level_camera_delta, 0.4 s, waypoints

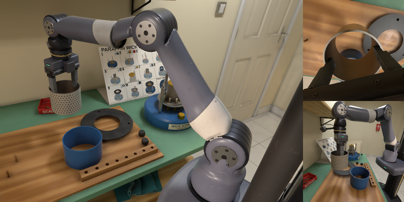R -276 416 732, 0 100 0, 50 0 86, 81. Base. Camera 650, 5 51 86, 99 -10 0

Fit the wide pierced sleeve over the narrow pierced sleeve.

R563439532500519500502 B500500500
